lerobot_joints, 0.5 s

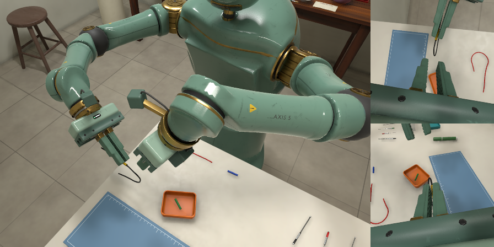R joints 113 20 -75 72 -79 64 -70, 680 57 136, 10 85 -52, 98 1 20, 5. L joints 141 35 -97 78 148 -91 162, 666 137 194, 22 -44 -87, -98 -8 -20, 16. Torso joints 96. Camera 829 374 639, -49 -42 -77, -65 76 0
{"right_j1.pos": 112.7, "right_j2.pos": 19.8, "right_j3.pos": -74.8, "right_j4.pos": 72.0, "right_j5.pos": -78.6, "right_j6.pos": 64.1, "right_j7.pos": -70.0, "right_grip.pos": 4, "left_j1.pos": 141.4, "left_j2.pos": 35.4, "left_j3.pos": -97.0, "left_j4.pos": 77.6, "left_j5.pos": 147.9, "left_j6.pos": -91.2, "left_j7.pos": 162.0, "left_grip.pos": 15, "t1.pos": 95.8}

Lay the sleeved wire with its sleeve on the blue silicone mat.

{"right_j1.pos": 112.7, "right_j2.pos": 19.8, "right_j3.pos": -74.9, "right_j4.pos": 72.0, "right_j5.pos": -78.6, "right_j6.pos": 64.1, "right_j7.pos": -70.0, "right_grip.pos": 0, "left_j1.pos": 143.3, "left_j2.pos": 38.0, "left_j3.pos": -96.7, "left_j4.pos": 76.2, "left_j5.pos": 151.5, "left_j6.pos": -96.2, "left_j7.pos": 161.4, "left_grip.pos": 15, "t1.pos": 95.7}
